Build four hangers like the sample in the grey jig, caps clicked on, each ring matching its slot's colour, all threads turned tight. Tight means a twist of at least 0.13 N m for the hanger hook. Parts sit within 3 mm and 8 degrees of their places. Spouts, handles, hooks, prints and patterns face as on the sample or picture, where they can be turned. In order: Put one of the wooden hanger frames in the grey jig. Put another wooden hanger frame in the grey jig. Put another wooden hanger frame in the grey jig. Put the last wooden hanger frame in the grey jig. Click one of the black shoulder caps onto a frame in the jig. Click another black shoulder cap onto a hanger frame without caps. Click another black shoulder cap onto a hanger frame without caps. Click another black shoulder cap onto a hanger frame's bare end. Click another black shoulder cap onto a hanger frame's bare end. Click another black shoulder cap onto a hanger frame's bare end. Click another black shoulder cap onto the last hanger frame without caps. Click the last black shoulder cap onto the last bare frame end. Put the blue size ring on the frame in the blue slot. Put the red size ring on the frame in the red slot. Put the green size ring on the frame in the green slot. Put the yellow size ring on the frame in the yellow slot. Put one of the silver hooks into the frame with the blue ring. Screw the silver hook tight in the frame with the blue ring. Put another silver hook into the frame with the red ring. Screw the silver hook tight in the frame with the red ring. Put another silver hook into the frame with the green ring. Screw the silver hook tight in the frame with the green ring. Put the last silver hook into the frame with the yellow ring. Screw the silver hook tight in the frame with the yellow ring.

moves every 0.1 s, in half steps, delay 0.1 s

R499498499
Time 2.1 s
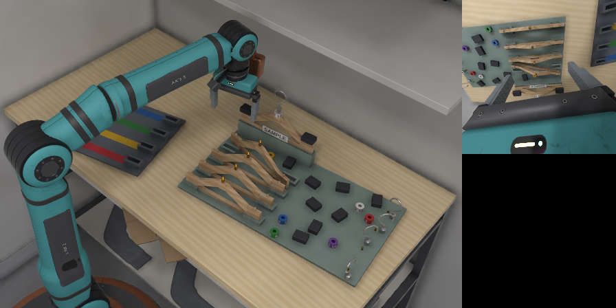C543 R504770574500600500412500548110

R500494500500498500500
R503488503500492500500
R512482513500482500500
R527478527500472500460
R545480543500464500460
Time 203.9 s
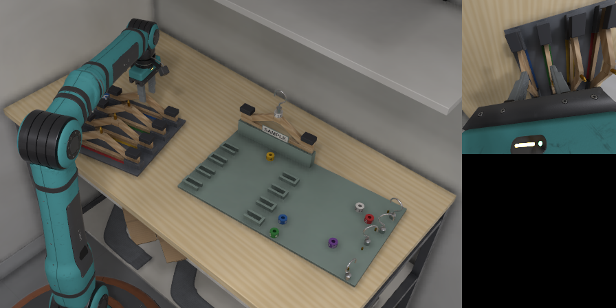C543 R439807636500600501453500412044

R607498395
R607500392
R608500393
R608498393
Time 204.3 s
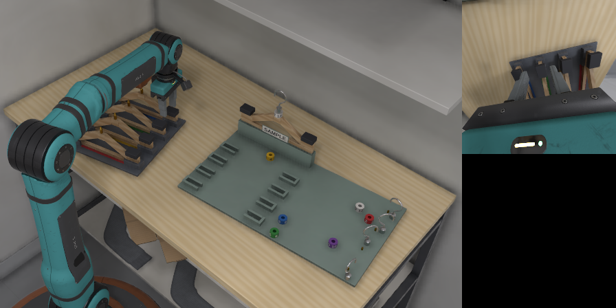C543 R456807618499600501453500412044

R607498395
R607498395
R607500395
R608498393
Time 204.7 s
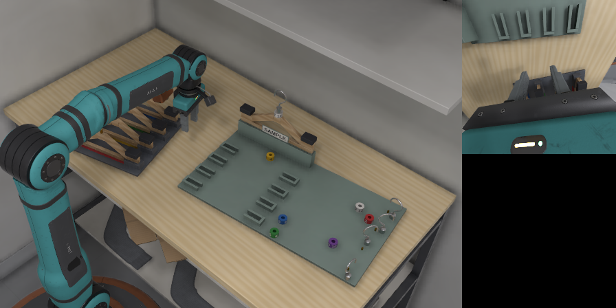C543 R474807601499600501453501412044

R608500393
R608498393
R607500395
R607498395
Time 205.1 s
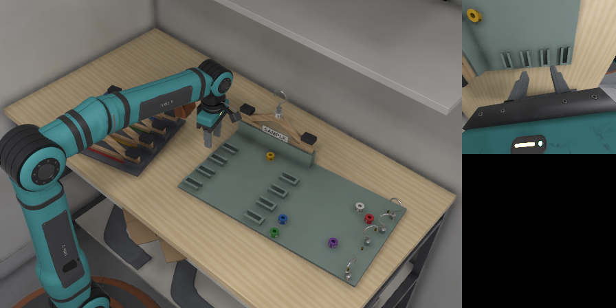C543 R491807584499600501453501412044

R608500393
R608498393
R608500393
R607500395
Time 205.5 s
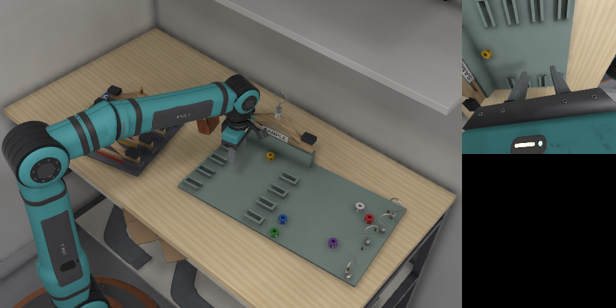C543 R509807567499600501453501412044

R607506395
R608514396
R604532397
R597552404
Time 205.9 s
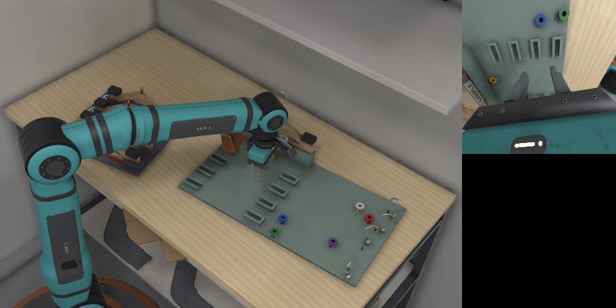C543 R526809550499600501453501412044

R580576422
R561592439
R539586462
R519568480
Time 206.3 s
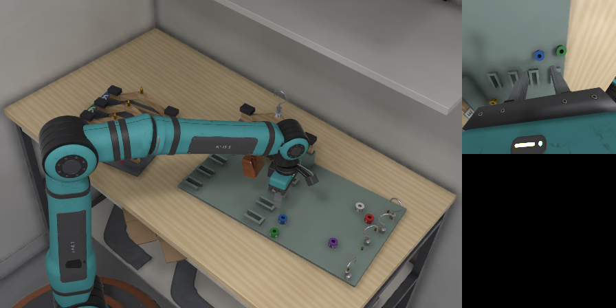C543 R539821537500600501453501412044

R506538492
R500518497
hold
hold
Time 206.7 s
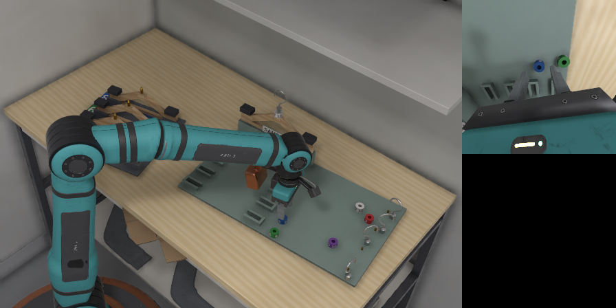C543 R541828536500600500452500412044

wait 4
R496496501
hold
hold
hold
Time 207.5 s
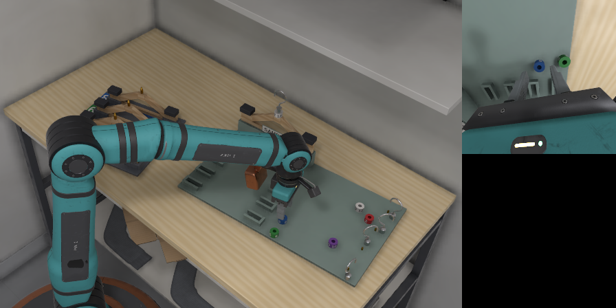C543 R541829536500600500452500412044

R497498500
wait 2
R497506500
R496518498
R496536498
R496548498
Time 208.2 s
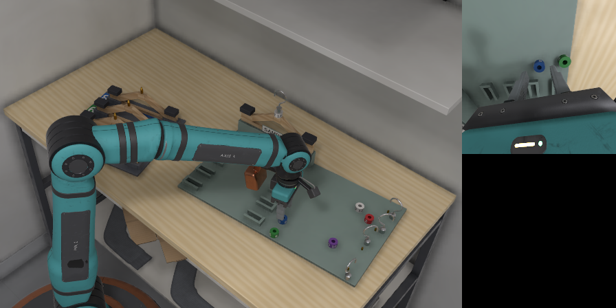C543 R540830536500600500452500412044

R497546500
R497538500
R497520500
hold
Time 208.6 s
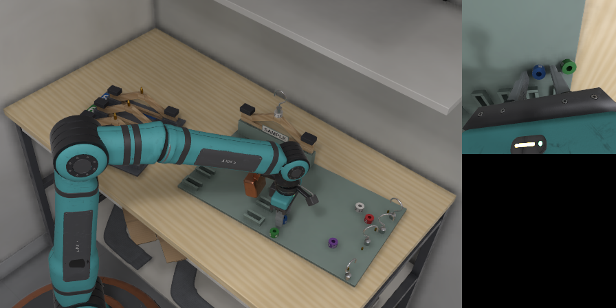C543 R540837536500600500452500412044

hold
hold
R497498500500500500460
R497498500500500500460
R497498500500500500460
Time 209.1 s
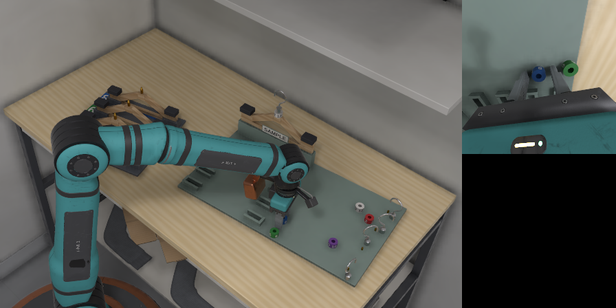C543 R540839536500600500452500412044

R499496499500500500477
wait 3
R497498500
hold
hold
R497482500
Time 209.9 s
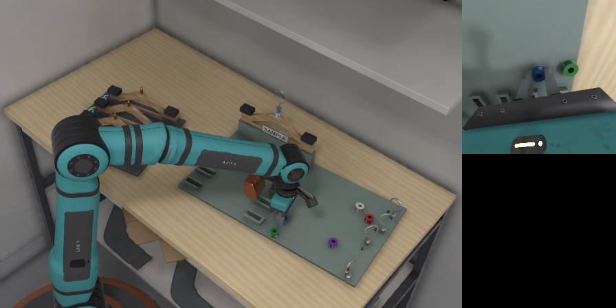C543 R540839536500600500452500412023

R497464500
R496428501500502500500
R490400507500506500500
R479378519500508500500
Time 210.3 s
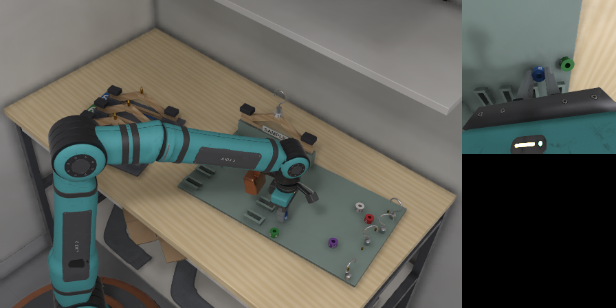C543 R540832536500600500452500412023

R464374535500510500500
R445384555500510500500
R429400573500510500500
R417428587500510500500
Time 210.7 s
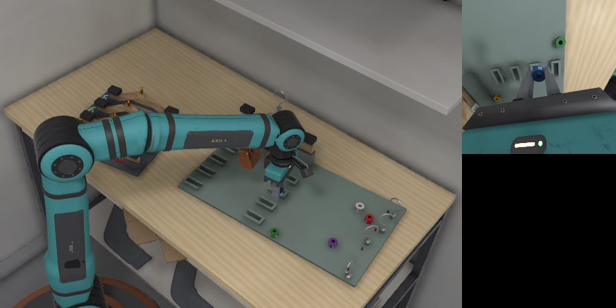C543 R534813542500600500447500415023

R406450596500510500500
R402472600500508500500
R397484604501508501500
R397494607503508500500
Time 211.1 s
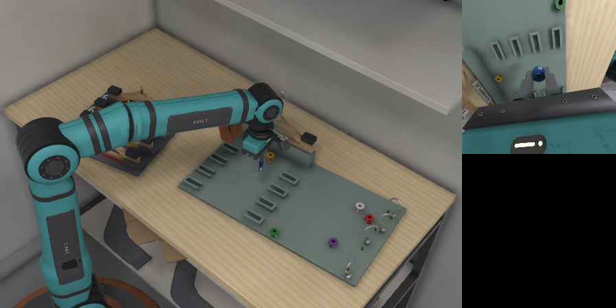C543 R520805558500600499443500418023

R397496607503508500500
R397498607503508500500
R397500607501506501500
R397500607501506501500
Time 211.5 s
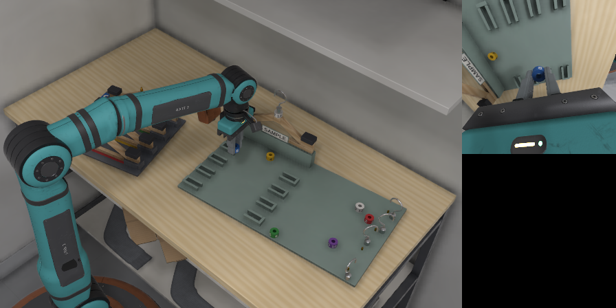C543 R503804576501600500439500421023

R397500607501508501500
R396500605501508501500
R396500605501508501500
R397500607501508501500
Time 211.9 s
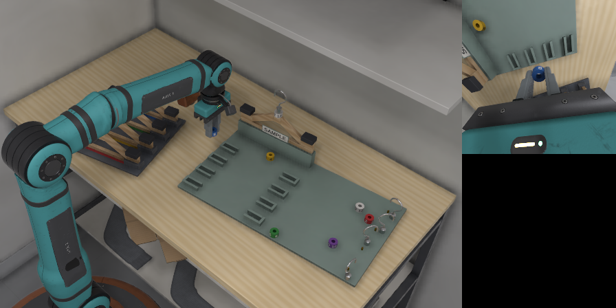C543 R487804594500600499436500424023

R397500607503508500500
R397500607503508500500
R397500607501508501500
R399500608501506501500
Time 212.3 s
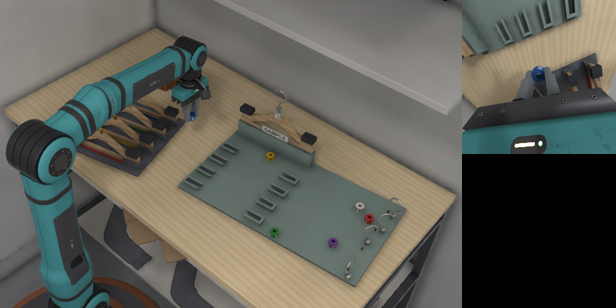C543 R471804611501600500432500427023

R399500608501506501500
R397500607501508501500
R397500607501508501500
R397500607501508501500
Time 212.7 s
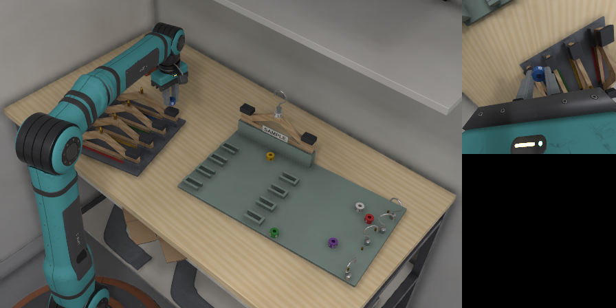C543 R454804629500600500429500430023

R399500608501508501500
R400500604501508501500
R408500598501506501500
R427500577501506501500
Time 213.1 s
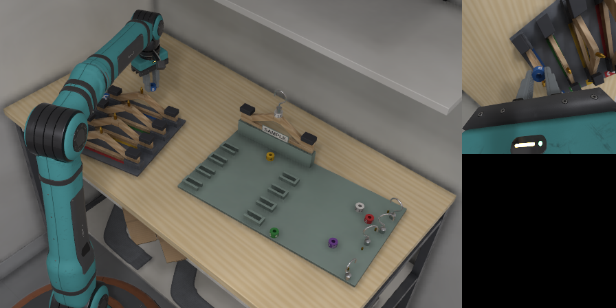C543 R438804647500600500426500433023

R448500556
R470498530
R487498512
hold
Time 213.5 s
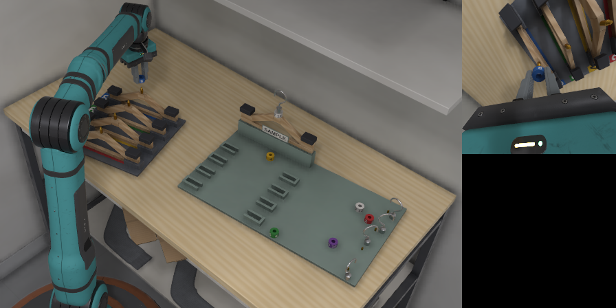C543 R430805656500600500424500435023

hold
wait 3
R503498497
hold
hold
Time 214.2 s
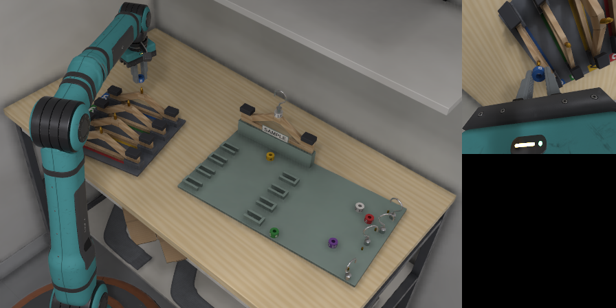C543 R430805656500600500424500434023

hold
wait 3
R500512497
R500526497
R500538497
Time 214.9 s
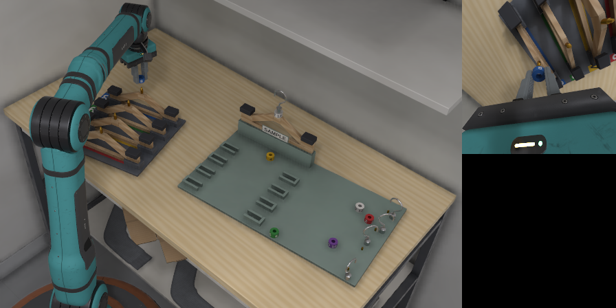C543 R430806656500600500424500434023

R500542497
R500540497
R500536497
R500532497
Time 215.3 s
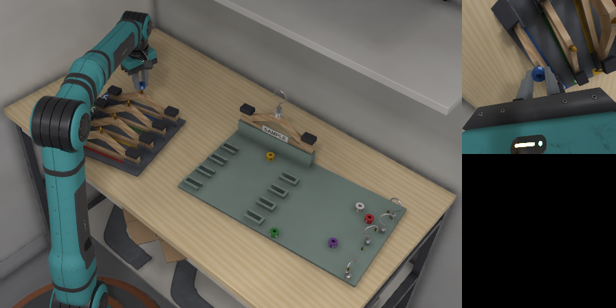C543 R430813656500600500424500434023

R500530497
R500520497
hold
hold
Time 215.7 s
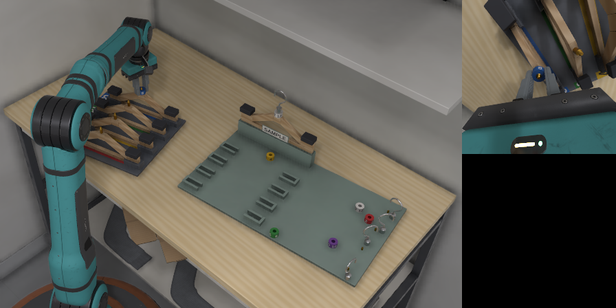C543 R430817656500600500424500434023

hold
R501498499500500500519
hold
hold
hold
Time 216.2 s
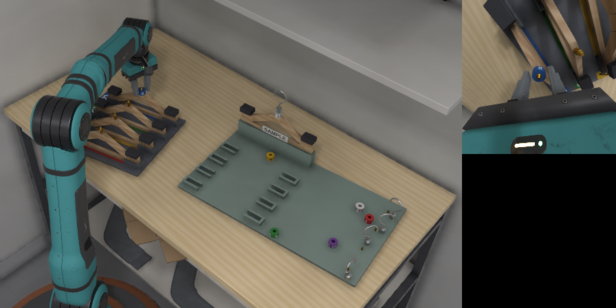C543 R430818656500600500424500434042

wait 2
R500482497
R500466497
R505454493
R513450488
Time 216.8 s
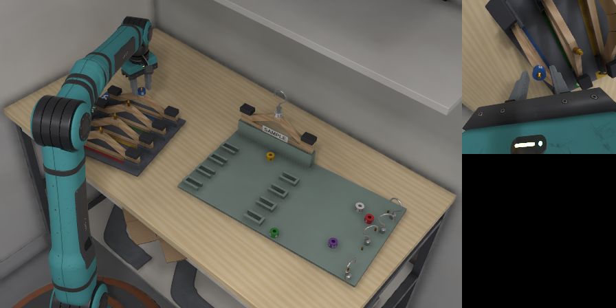C543 R430816656500600500424500434042

R540458472
R567468452500500500503
R597478434
R613484422
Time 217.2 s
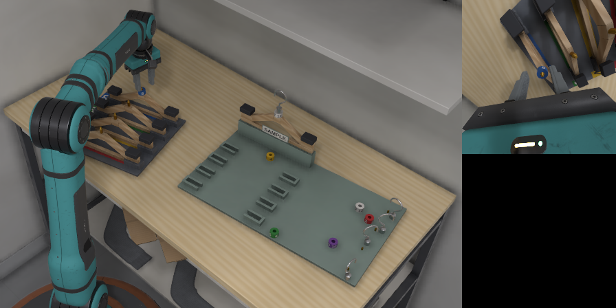C543 R435809652500600500424500434045

R620490415
R623494415
R622496414
R624498414
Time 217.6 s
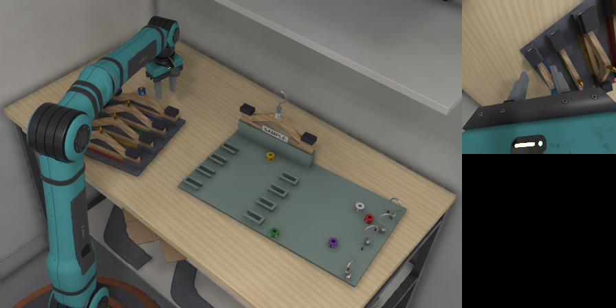C543 R454807639499600500424500434045

R624498414
R624498414
R623498412500500497500
R623498412
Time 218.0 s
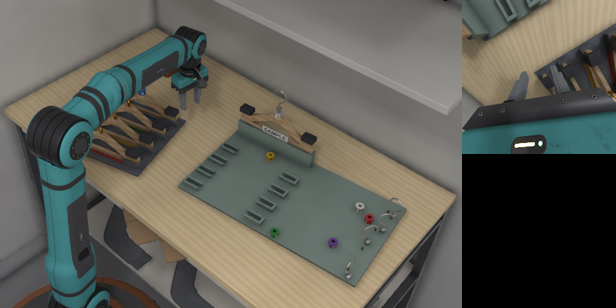C543 R474807626499600501425500434045

R624498414
R623498415
R623498415
R624498414
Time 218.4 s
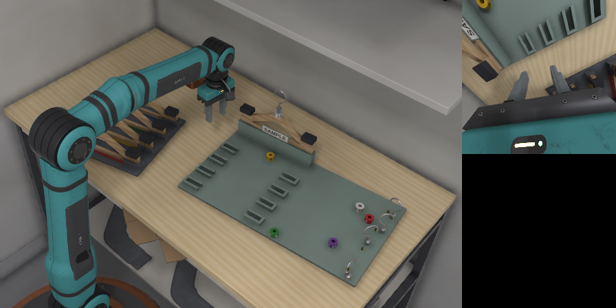C543 R494807612499600501425500434045

R624498414
R624498414
R623498415
R623498415
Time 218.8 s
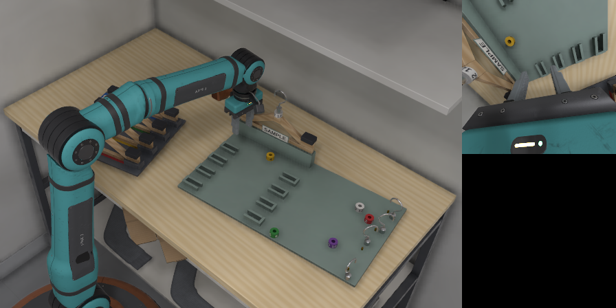C543 R514807598499600501425500434045

R623496415
R623498415
R623498415
R623498415
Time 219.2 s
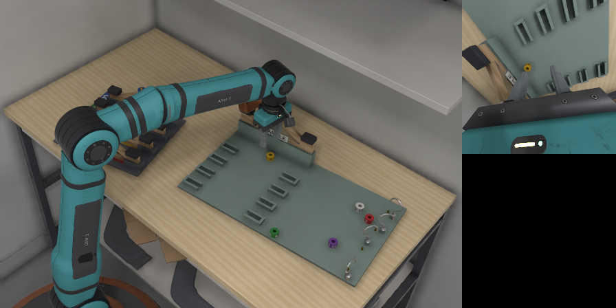C543 R534807584499600501424500434045

R622498414
R622498414
R622498414
R621498417
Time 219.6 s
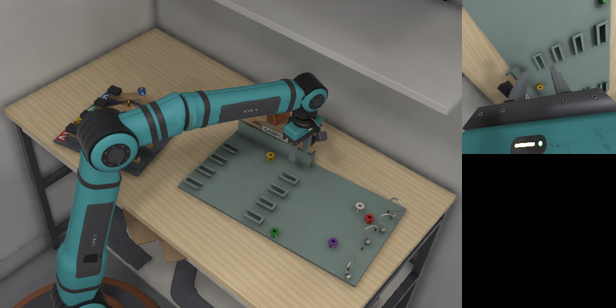C543 R555807570500600501424500434045

R621498417
R621500417
R620506415
R619514416
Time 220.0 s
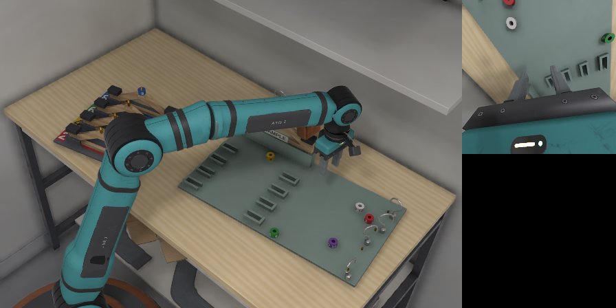C543 R575807556500600501425500434045

R616532419
R607550424
R588574436
R566590451
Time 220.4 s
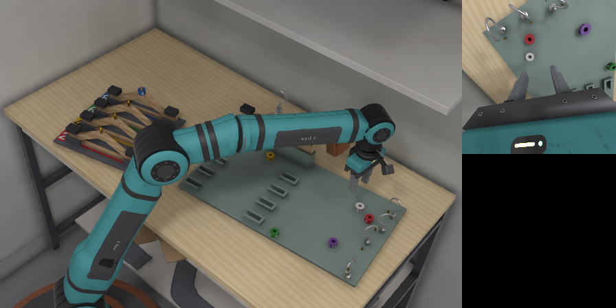C543 R594812543500600501425500434045

R541584471499500499500
R521566484
R506536495
R499516499
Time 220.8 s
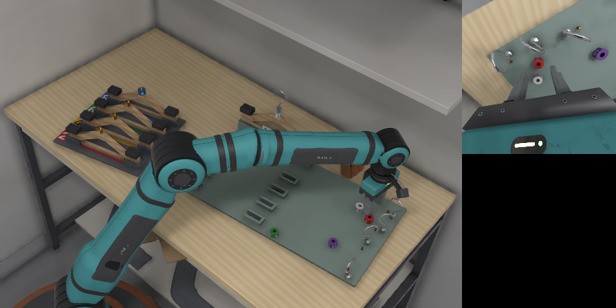C543 R604826536500600500424500435045

hold
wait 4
R497496500
R496496501
hold
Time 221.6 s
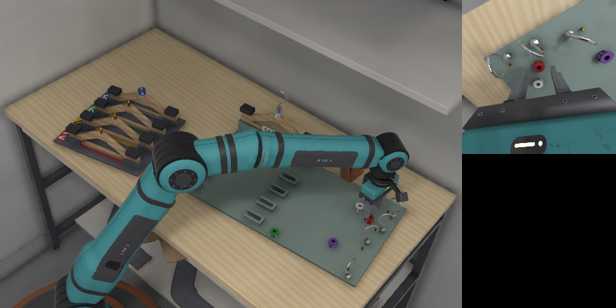C543 R604828536500600500424500435045

hold
hold
R496496498
hold
hold
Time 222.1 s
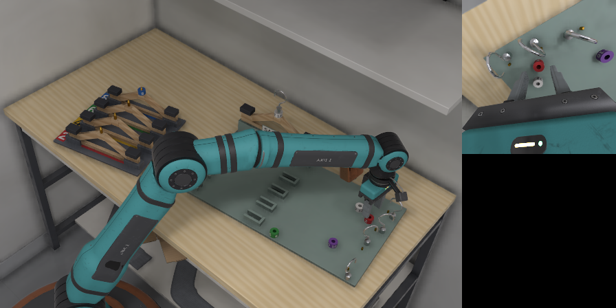C543 R603828536500600500424500435045

R497506500
R497516500
R499534501
R499546501
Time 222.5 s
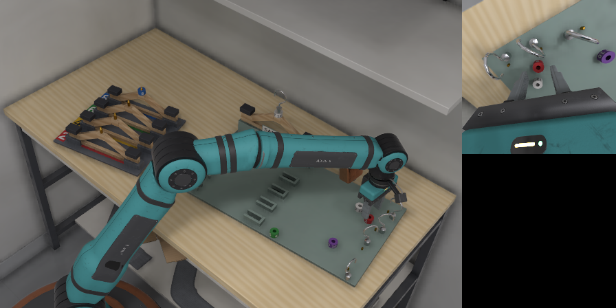C543 R603830536500600500424500435045

R499548501
R497538500
R499520499
hold
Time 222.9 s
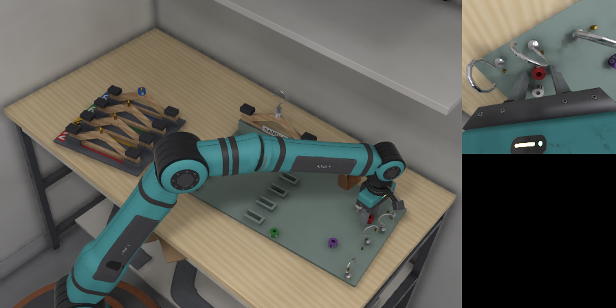C543 R603838537500600500424500435045

hold
R497498500500500500460
R497496500500500500460
R497496500500500500460
